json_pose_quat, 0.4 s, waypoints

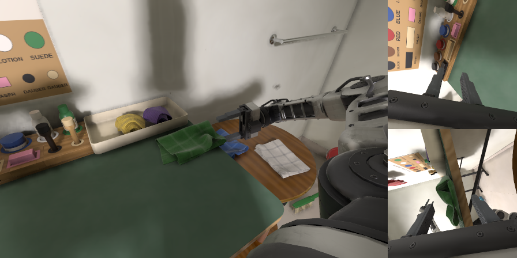R 383 -467 796, 45 88 -14, -6 -12 -99, 76. L 447 108 977, 76 -7 -64, -64 6 -77, 34. Base. Head -45 35. Camera 102 -62 1138, 58 -58 -57, -71 -71 0
{"right": {"position": [0.383, -0.467, 0.796], "rotation": [0.638, -0.734, 0.176, -0.152], "gripper": 0.076}, "left": {"position": [0.447, 0.108, 0.977], "rotation": [0.284, -0.611, 0.670, -0.312], "gripper": 0.034}, "base": [0.000, 0.000, 0.000], "head": [-0.784, 0.610]}

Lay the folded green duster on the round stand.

{"right": {"position": [0.397, -0.438, 0.787], "rotation": [0.637, -0.735, 0.177, -0.152]}, "left": {"rotation": [0.284, -0.612, 0.669, -0.312]}}
